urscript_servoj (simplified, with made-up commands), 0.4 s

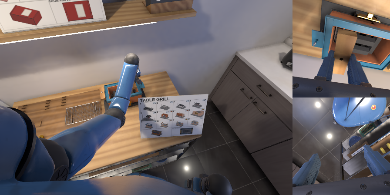R joints -1 -44 143 0 -99 1, 175 -214 988, 0 0 -100, 0 100 0, 94. L joints 1 36 76 -9 -99 31, 679 257 1082, 21 15 -97, -56 83 1, 31. Torso joints 822. Base. Camera 102 17 1739, 57 14 -81, 24 -97 0
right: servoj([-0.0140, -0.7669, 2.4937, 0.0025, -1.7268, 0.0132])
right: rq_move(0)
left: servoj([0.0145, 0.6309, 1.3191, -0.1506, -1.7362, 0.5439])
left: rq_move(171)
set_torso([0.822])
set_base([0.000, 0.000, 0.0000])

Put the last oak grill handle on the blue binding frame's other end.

right: servoj([-0.0179, -0.7684, 2.4948, 0.0026, -1.7263, 0.0171])
left: servoj([-0.0561, 0.8251, 0.9090, -0.1498, -1.5237, 0.5964])
left: rq_move(196)
set_base([0.000, 0.000, -0.0003])
